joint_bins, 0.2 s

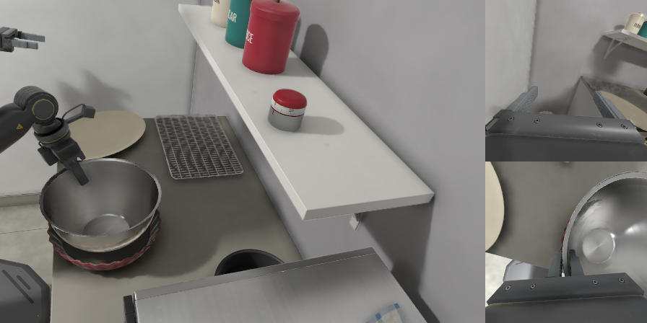R joints -24 4 137 -7 -98 3, 276 -312 918, 25 -22 -94, -18 -97 18, 13. L joints 1 31 80 -57 46 -85, 550 315 976, 75 -66 -7, -64 -75 18, 110. Torso joints 844. Camera -116 -964 1565, 69 40 -60, 59 -79 17

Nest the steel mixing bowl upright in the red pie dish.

129 130 128 130 127 130 124 128 128 128 128 128 128 255 128
